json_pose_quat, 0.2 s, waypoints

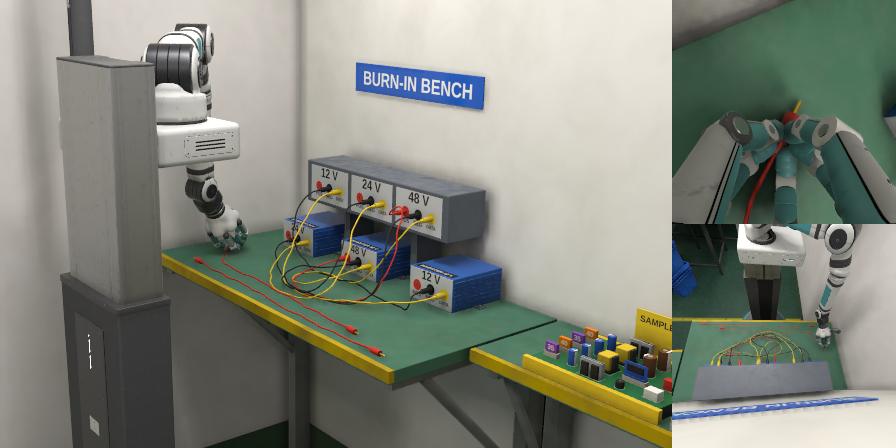R 484 432 19, 59 26 -77, 16 -97 -20, 9, tips 0 -12 146, 10 -3 145, 7 10 145, -6 12 145, -12 -6 145. Base. Camera -895 -1759 752, 60 76 -25, 78 -62 1
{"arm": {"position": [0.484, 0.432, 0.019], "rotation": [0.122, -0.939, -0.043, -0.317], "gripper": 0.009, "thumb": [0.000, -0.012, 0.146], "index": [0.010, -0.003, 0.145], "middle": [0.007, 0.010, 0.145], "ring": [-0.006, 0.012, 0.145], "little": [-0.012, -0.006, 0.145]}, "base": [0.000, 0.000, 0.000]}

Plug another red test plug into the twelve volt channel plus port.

{"arm": {"position": [0.484, 0.432, 0.029], "rotation": [0.123, -0.939, -0.043, -0.318], "gripper": 0.000, "thumb": [0.000, -0.009, 0.145], "index": [0.006, -0.002, 0.143], "middle": [0.004, 0.006, 0.143], "ring": [-0.004, 0.006, 0.143], "little": [-0.007, -0.002, 0.143]}}
